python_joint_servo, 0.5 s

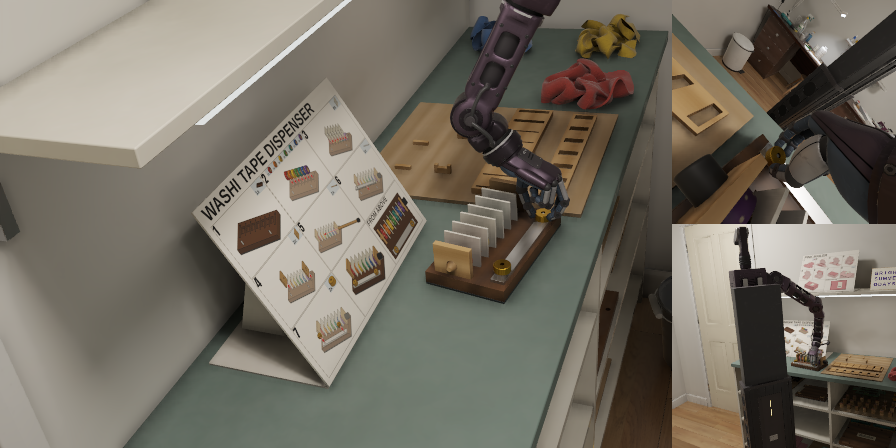R joints -9 60 -46 58 -71 66 12, 101 -417 44, 1 7 -100, -66 75 4, 17, tips 12 25 104, 21 56 105, 5 53 104, -8 33 50, -18 34 45. Torso joints 928. Base. Camera 847 486 785, -33 -78 -53, -87 47 -14
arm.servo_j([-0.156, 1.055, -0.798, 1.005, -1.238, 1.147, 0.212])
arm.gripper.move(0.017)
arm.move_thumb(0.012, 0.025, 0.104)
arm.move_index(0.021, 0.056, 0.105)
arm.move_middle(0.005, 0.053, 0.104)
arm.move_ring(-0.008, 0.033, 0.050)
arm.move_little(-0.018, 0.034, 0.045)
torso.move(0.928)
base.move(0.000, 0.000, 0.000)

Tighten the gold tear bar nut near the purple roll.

arm.servo_j([-0.090, 1.072, -0.892, 1.103, -1.439, 1.158, 0.172])
arm.gripper.move(0.001)
arm.move_thumb(0.018, 0.057, 0.089)
arm.move_index(0.018, 0.035, 0.097)
arm.move_middle(0.004, 0.041, 0.099)
arm.move_ring(-0.008, 0.034, 0.048)
arm.move_little(-0.018, 0.035, 0.043)
